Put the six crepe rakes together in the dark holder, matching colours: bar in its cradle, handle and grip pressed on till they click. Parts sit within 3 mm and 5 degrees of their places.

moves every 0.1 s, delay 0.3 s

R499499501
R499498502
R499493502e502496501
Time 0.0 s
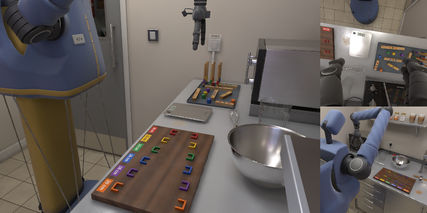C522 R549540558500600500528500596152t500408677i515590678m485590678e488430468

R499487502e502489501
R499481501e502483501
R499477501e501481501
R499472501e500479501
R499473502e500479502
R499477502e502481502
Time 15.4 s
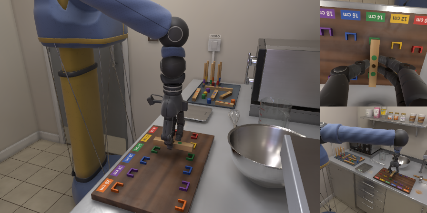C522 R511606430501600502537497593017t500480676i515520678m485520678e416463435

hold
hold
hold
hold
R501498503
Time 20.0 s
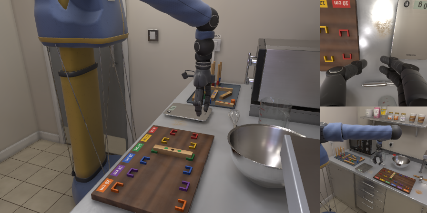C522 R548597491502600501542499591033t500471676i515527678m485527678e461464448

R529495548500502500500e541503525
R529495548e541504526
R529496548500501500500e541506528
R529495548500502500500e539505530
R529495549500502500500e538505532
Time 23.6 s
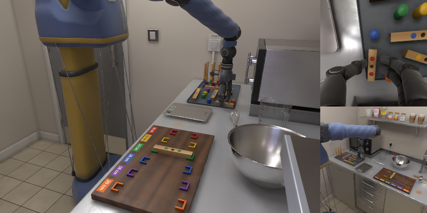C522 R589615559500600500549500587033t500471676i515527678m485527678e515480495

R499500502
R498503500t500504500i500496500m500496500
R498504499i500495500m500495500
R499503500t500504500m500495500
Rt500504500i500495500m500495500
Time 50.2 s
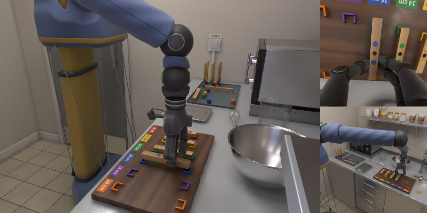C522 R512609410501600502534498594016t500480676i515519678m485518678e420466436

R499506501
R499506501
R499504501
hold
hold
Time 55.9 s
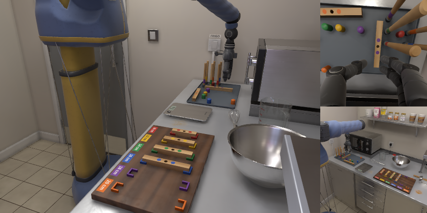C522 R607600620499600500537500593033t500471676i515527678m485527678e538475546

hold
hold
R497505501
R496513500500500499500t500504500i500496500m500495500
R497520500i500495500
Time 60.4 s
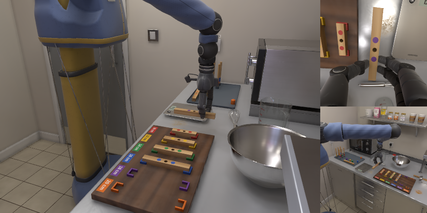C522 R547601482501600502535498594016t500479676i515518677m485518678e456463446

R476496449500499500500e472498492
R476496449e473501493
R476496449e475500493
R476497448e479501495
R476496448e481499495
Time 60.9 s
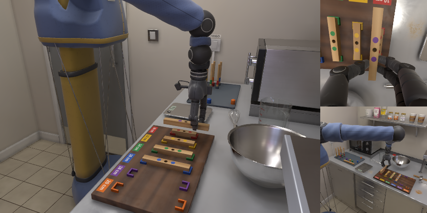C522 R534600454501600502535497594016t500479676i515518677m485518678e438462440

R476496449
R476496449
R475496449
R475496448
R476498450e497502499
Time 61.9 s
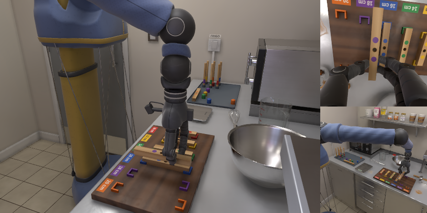C522 R511600399501600503534497594016t500479676i515518677m485518678e419463436

hold
hold
hold
hold
hold
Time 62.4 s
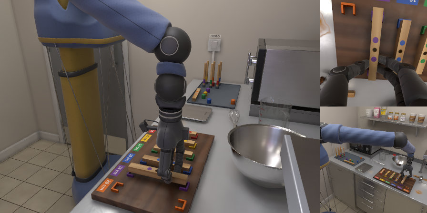C522 R508609393501600503533497594016t500479676i515518677m485518678e421468436

R500498502
R500497502
hold
hold
hold
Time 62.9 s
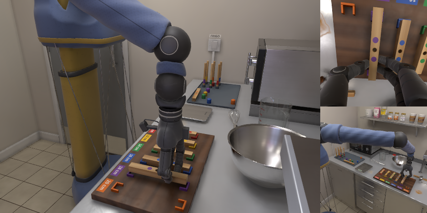C522 R508609393501600502533497594016t500479676i515518677m485518678e421468436

R499501501
R499504501501501501500
R499506501
R499506502
R499506502
R499504502
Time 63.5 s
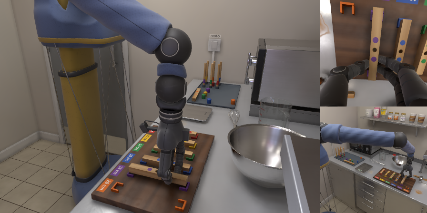C522 R508611393501600503534497594016t500479676i515518677m485518678e423469436

R499502501
hold
hold
R499498501t500508497i500494498m500493497
Rt500501500i500499500m500499500
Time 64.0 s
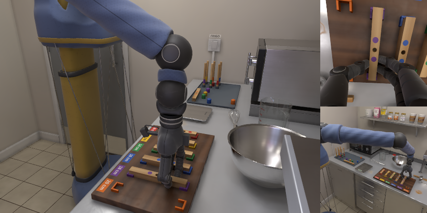C522 R508613393501600503534497594016t500479676i515518677m485518678e424470437

Rt500498500i500501500m500501500
R499497502t500497500i500503500m500502500
R499496502t500496500i500504500m500504500
R499492502
R500481504i500503500m500505500
R501471509500499500500i500502500
R505469524500495500500i500502500
R509475539500490500500
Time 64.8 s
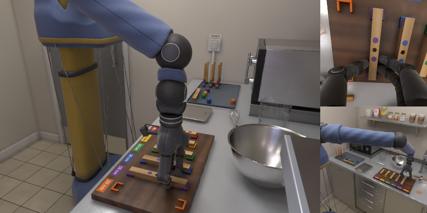C522 R508612393500600503534497594025t500475676i515523678m485522678e423470436

R512484551500487500500t500499500e501492499
R513492555500487500500e505493501
R514497556500487500500
R513498556500487500500
R513496556501487500500
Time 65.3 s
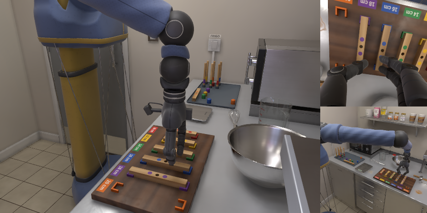C522 R512600407501600503523497597029t500474676i515525678m485525678e417465436

R512497556501487500500t500500501
R513497556500487500500
R514496556500487500500
R514496556501487500500
R514496556501487500500
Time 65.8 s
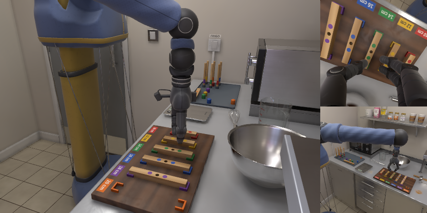C522 R518599436500600502499498600030t500473676i515525678m485525678e420463436

R513497556500487500500
R513497556500486500500
R512497556500486500500
R513496556501487500500
R514496556501487500500
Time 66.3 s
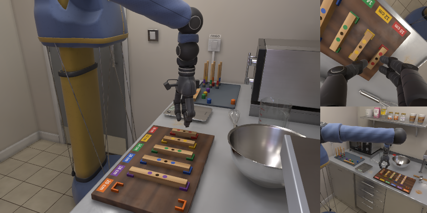C522 R526598465500600501475499597030t500473677i515525678m485525678e431464438

R514497555500487500500
R513497556500487500500
R513497556500487500500
R513497555500487500500
R513497556500487500500
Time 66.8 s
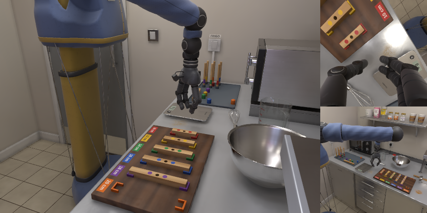C522 R533597496500600501450499587030t500473677i515525678m485525678e452466444

R513497556501487500500
R513497556501487500500
R512497555500487500500
R512496555500487500500
R513496556500487500500
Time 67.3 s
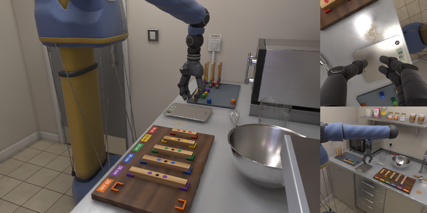C522 R539596522499600501433499574030t500473677i515525678m485525678e469468452

R514497556500487499500
R513498556500487499500
R513497556500487500500
R513497556500487500500
R513500555500487500500
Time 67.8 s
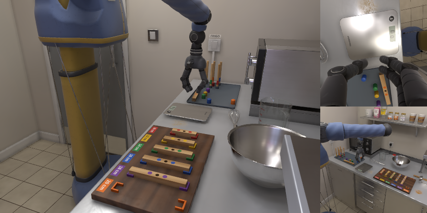C522 R546595551499600501417499556030t500473677i515525678m485525678e491470467

R510511547500488500500e542467547
R508522538500490499500e536473544
R506523522e518497524
R500522509e504517506
R500510500
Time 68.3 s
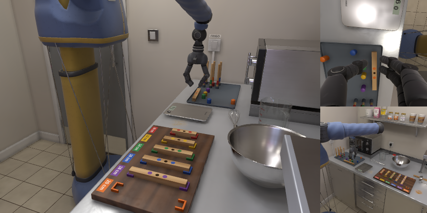C522 R553598580499600500406499534029t500473677i515525678m485525678e516464495

R498504499501500500500
hold
hold
hold
hold
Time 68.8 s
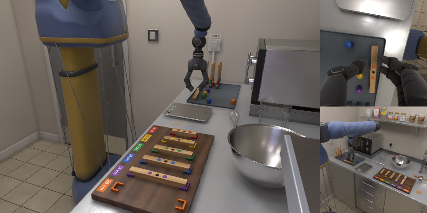C522 R554606584499600500405499531029t500473677i515525678m485525678e517468496

hold
hold
hold
R499499501
hold
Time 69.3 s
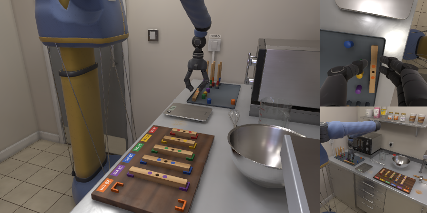C522 R554606584499600501405499531029t500473677i515525678m485525678e517468496

hold
R500505501
R500512501499499500500t500505500i500496500m500496500
R500520501t500506500m500495500
R500522502t500506500i500496500m500495500
R500519501t500506500i500495500m500495500
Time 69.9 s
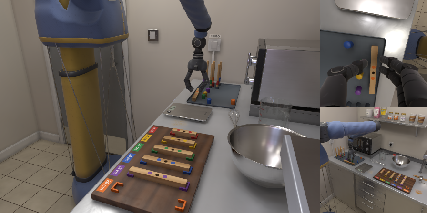C522 R554608584499600501405499531029t500473677i515525678m485525678e517469496

R499512501t500506500m500495500
R499506501t500502499i500501500m500499499
Rt500509496i500495498m500493497
Rt500516493i500489496m500487495
Rt500521491i500484494m500483494
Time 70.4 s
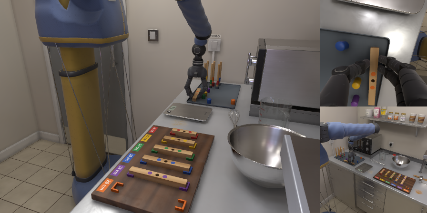C522 R554617584499600500405499530018t500480678i515521678m485521679e518476498

R500497501
R499490501
R498481498500501500500e497488494
R493472486500504500500e489481482
R488469471500507500500e478479468
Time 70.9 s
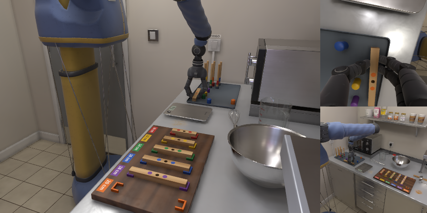C522 R554617584499600500405499530016t500481676i515520678m485520678e518476498

R482478458500510500500e469485459
R480489450500512500500e464492457
R478497447500513501500e460498456
R479496447500513501500e458498458
R478497447500513501500e456498460
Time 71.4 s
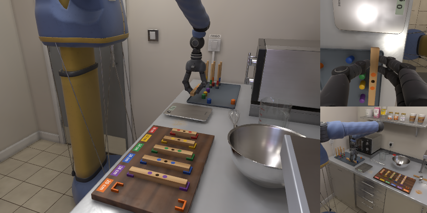C522 R549605570500600500409500541016t500481676i515520678m485520678e510467487

R478496447500513500500e453496461
R478497447500512500500e452496463
R478496448500512500500e451497466
R478497447500513501500e451499469
R479496446499513501500e451498471
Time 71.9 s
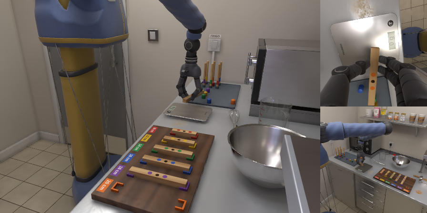C522 R537604538500600501422499563016t500481676i515520678m485520678e483465461

R478497447499513500500e450500473
R478496448499513500500e450499476
R478496447500513500500e450498480
R479496447500512500500e451499482
R478497447500512500500e451501485
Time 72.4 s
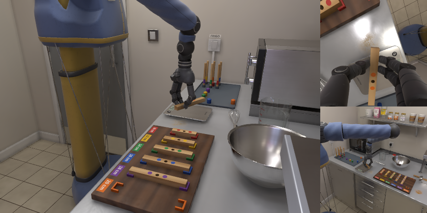C522 R527603512499600501437499578016t500481676i515520678m485520678e462464449

R478496447499513500500e453500487
R478496447499513500500e454502489
R478495447500513500500e455501491
R478496447500513500500e458502493
R479496447499512500500e463500495
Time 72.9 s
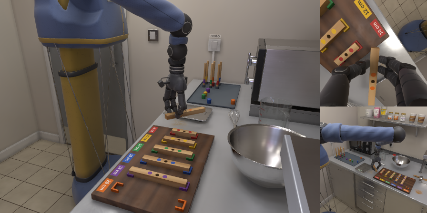C522 R516602484499600501457498590016t500481676i515520678m485520678e436463439

R479496447499512500500
R478496447499513500500
R478496447500513500500
R478496447500513500500
R479496447499513500500e478500499
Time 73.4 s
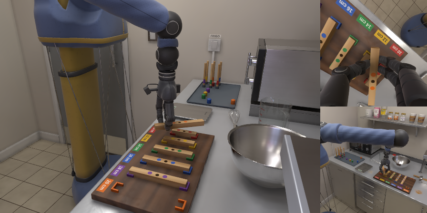C522 R506601455500600502479498598016t500481676i515520678m485520678e414463435

R478496448499513500500e481501500
R479496448499512500500e485501500
R478496447499512500500e487502501
R478496447499513500500e491501501
R478496447500513500500
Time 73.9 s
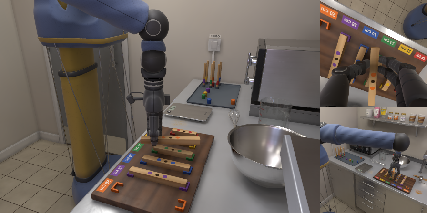C522 R495600426500600503502497600016t500481676i515520678m485520678e399464435

R478496447499513500500
R478498448499513500500
R480508454499511500500
R484518462499509500500
R491522477499506500500
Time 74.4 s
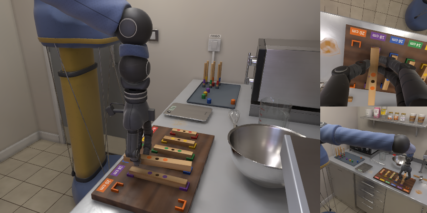C522 R484599397501600503525497597016t500481676i515520678m485520678e393465435

R496519492
R499511501
hold
hold
hold
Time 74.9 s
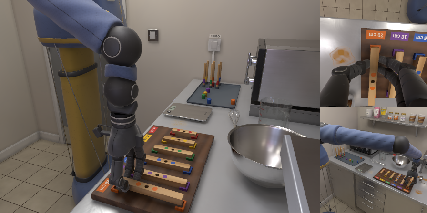C522 R479609383501600503536497593016t500481676i515520678m485520678e398468435

hold
hold
R500498502
R500497502
R500497502
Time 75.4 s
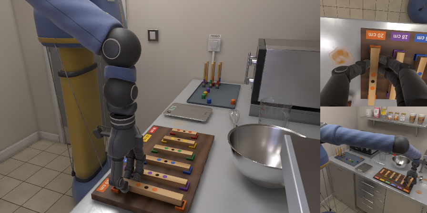C522 R479609383501600503536497593016t500481676i515520678m485520678e397468435

hold
hold
R500500501
R500502502499499499500
R499504502
R499505502
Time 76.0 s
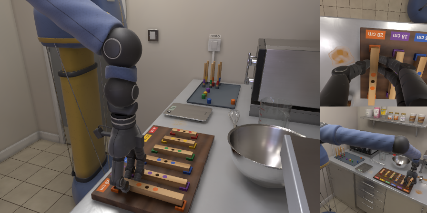C522 R479609383501600503536497593016t500481676i515520678m485520678e398468435

R500505501
R500505501500500499500
hold
hold
Rt500514494i500488496m500487495
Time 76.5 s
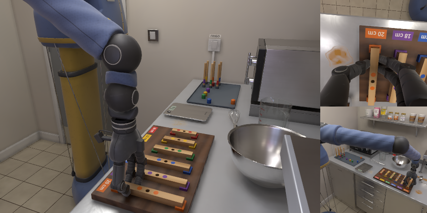C522 R479613383502600502535498594016t500481676i515520678m485520678e398469435

R499498502t500505498i500496499m500496499
Rt500499500i500501500m500501500
Rt500498500i500502500m500502500
R499496502t500497500i500503500m500503500
R499492502t500496500i500504500m500504500
R500481503t500494500i500505500m500504500
R502471508t500501500i500501500m500499500
R509467522t500506499i500496500m500495499
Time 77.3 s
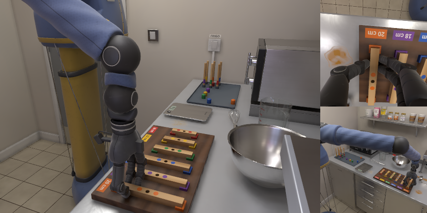C522 R479612384502600502535497594022t500478677i515523678m485523678e397469435

R515471538500499501500t500503500i500497500m500496500
R520479548500498501500t500503499m500497499e502493500
R522487552500498501500t500498500i500498500m500499500
R523491553500498500500
R523492553501498500500
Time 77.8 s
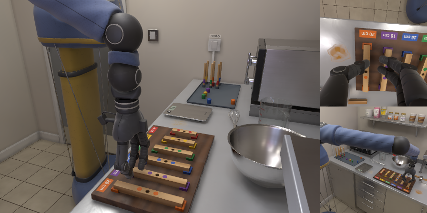C522 R483600392502600502535498594020t500479676i515523678m485521678e391467435

R522492553501498500500
R522491554501498500500
R522491554501498500500
R522491553500498501500e524495499
R523492553500498501500e529495500
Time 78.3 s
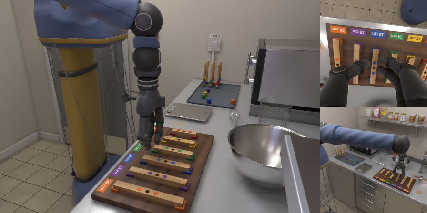C522 R494596419502600501531499595021t500477676i515521678m485521678e394465435

R523491553501498500500e527494500
R522492553501498500500
R522491553500498500500
R522492554500498500500
R522491553501498500500e535496504
